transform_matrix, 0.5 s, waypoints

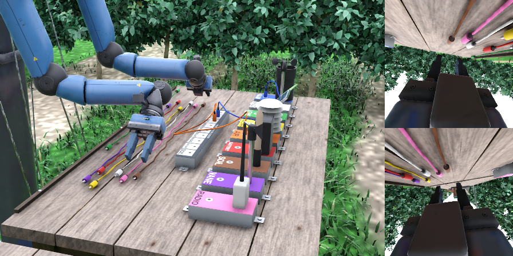R 485 -258 64, 0 -82 -57, 100 0 0, 36. L 481 427 63, -8 82 -57, -100 -9 1, 36. Base. Camera 971 -1377 582, -27 90 -34, 96 29 1
right matrix: -0.002 1.000 -0.001 0.485 0.572 0.001 -0.820 -0.258 -0.820 -0.002 -0.572 0.064; gripper: 0.036
left matrix: 0.049 -0.996 -0.080 0.481 -0.568 -0.094 0.818 0.427 -0.821 0.005 -0.570 0.063; gripper: 0.036
base: 0.000 0.000 0.000

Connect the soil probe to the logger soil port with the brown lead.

right matrix: -0.007 1.000 0.006 0.488 0.572 0.009 -0.820 -0.259 -0.820 -0.002 -0.572 0.017; gripper: 0.020
left matrix: -0.002 -1.000 -0.006 0.484 -0.570 -0.003 0.821 0.427 -0.821 0.005 -0.570 0.018; gripper: 0.020
